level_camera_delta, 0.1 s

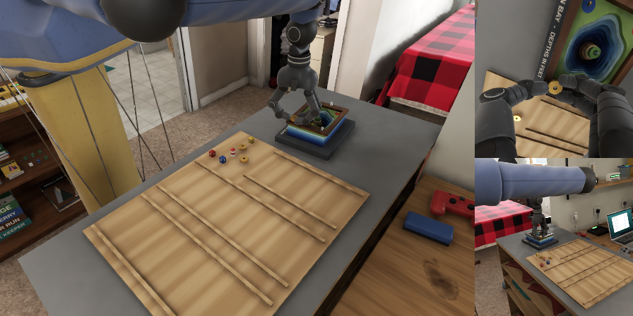R 153 499 792, 0 100 1, 94 0 -34, 13, tips 0 -20 158, 15 16 160, -15 15 160. Camera 1438, -2 63 78, 100 4 0

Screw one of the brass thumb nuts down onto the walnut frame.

R499501499500499500506t500497500i500504500m500504500
